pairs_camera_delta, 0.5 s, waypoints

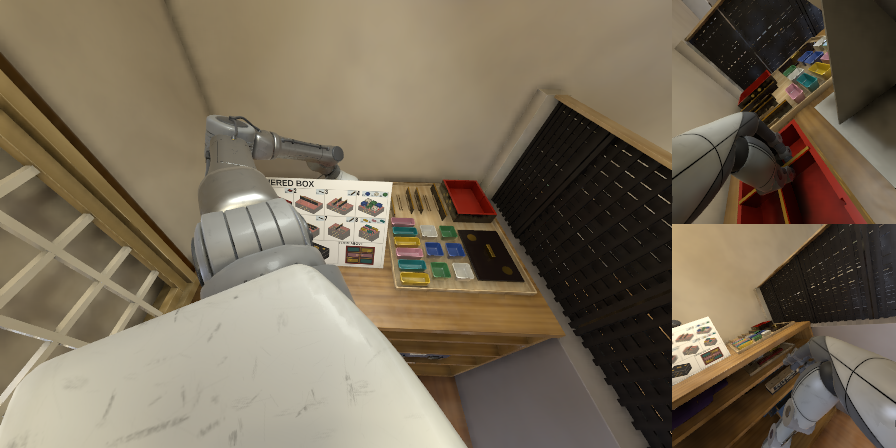R 151 569 353, -37 -23 90, 85 -47 23, 104, tips 9 -10 133, 25 112 135, 6 113 135, -11 113 131. L 60 -96 952, 7 61 79, -100 1 8, 0, tips 17 -42 134, 25 -58 135, 7 -57 135, -11 -46 60. Base. Head 64 48. Camera 697, 0 -66 -75

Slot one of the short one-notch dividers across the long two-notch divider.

R: position x=+0 y=+0 z=+0 rotation rx=+0.0 ry=-0.1 rz=+0.0 thumb thumb_x=+0 thumb_y=+0 thumb_z=+0 index index_x=+0 index_y=+0 index_z=+0 middle middle_x=+0 middle_y=+0 middle_z=+0 ring ring_x=+0 ring_y=+0 ring_z=+0 | L: position x=+0 y=+7 z=+8 thumb thumb_x=-7 thumb_y=-18 thumb_z=-7 index index_x=-2 index_y=+10 index_z=-4 middle middle_x=-1 middle_y=+8 middle_z=-5 ring ring_x=+0 ring_y=+0 ring_z=+0 | base forward=+0 left=+0 turn_left=+0.0
